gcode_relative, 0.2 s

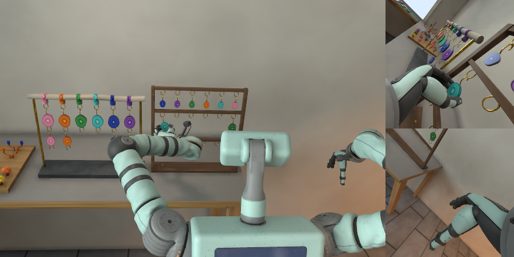R 386 -358 1024, 0 0 -100, 100 0 0, 81, tips 13 -10 103, 18 89 104, 3 90 105. L 716 225 1023, 100 -1 0, -1 -98 19, 31, tips 12 -16 105, 17 -61 106, 3 -58 105. Base. Camera -585 250 1707, 88 -9 -47, -8 -100 6

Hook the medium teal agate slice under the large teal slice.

T2 G91 G1 X-0.3 Y0.4 Z3.4 A0.0 B0.0 C0.0 S13.4
T2 M100 (thumb) 0.9 -12.5 -2.8
T2 M100 (index) 0.3 8.1 -1.9
